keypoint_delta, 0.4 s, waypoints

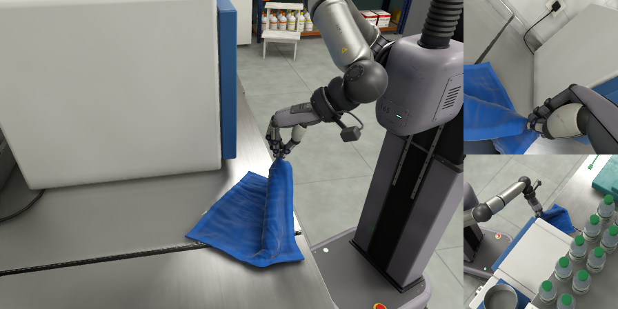R 92 404 553, -16 99 5, -95 -17 26, 0, tips 14 34 105, 17 44 106, 4 44 106, -11 39 102. Camera 1437, 0 60 80, 100 0 0

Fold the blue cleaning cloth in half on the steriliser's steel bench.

R501528521484498506485495507t503529484i499481491m500492496r500500500
